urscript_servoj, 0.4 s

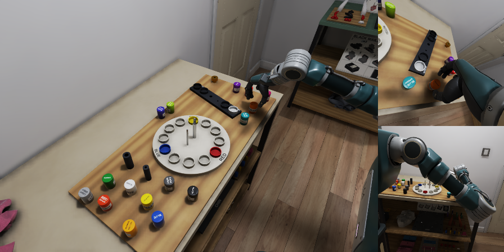R joints -18 54 21 123 37 -79 40, 421 -410 72, 0 1 -100, 90 -43 0, 43, tips 15 18 124, 24 76 125, 6 76 125, -10 40 65, -21 39 59. Torso joints 691. Base. Camera 233 289 609, 42 -57 -71, -82 -58 -1
servoj([-0.3115, 0.9466, 0.3706, 2.1502, 0.6375, -1.3790, 0.7052])
rq_move(140)
set_thumb([0.015, 0.018, 0.124])
set_index([0.024, 0.076, 0.125])
set_middle([0.006, 0.076, 0.125])
set_ring([-0.010, 0.040, 0.065])
set_little([-0.021, 0.039, 0.059])
set_torso([0.691])
set_base([0.000, 0.000, 0.0000])

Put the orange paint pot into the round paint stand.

servoj([-0.3206, 0.9254, 0.3478, 2.1412, 0.5919, -1.3527, 0.7110])
rq_move(190)
set_thumb([0.015, 0.028, 0.124])
set_index([0.024, 0.065, 0.125])
set_middle([0.006, 0.065, 0.125])
set_little([-0.021, 0.039, 0.060])
set_base([0.000, 0.000, 0.0002])
